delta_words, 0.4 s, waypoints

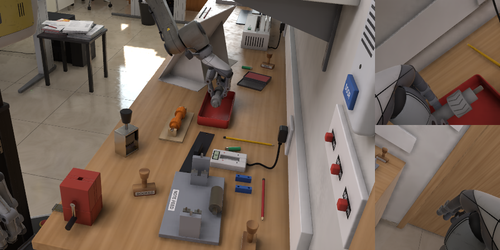R -292 459 457, 0 100 0, 90 0 -44, 104, tips 9 -10 133, 25 112 135, 7 113 135, -11 113 131. L 145 613 1254, 0 100 0, -98 0 19, 7, tips 16 -34 134, 17 -66 136, 7 -49 68, -11 -47 60. Base. Camera 690, 3 51 86, 100 -6 0

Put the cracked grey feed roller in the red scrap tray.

R right 0 tipaway 0 L right 2 down 26 near 3 cw 2 close 7t501485496i502514496m500500500r500500500 B500500500
